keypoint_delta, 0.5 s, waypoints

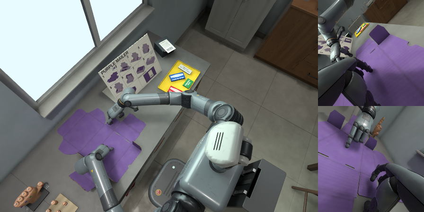R -204 1219 489, -10 99 -7, -80 -12 -58, 32, tips 17 13 110, 27 79 111, 6 44 75, -13 40 67. L -242 1215 263, -7 99 9, -55 3 -83, 66, tips 17 11 122, 28 -98 126, 6 -44 75, -13 -40 67. Camera 1232, 6 90 44, 100 -6 0

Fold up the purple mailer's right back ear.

R496504501504500502497499497t500500500i500500500m500500499r500500500 L501517498509499509491502484t504496501i499509502m500500500r500500500
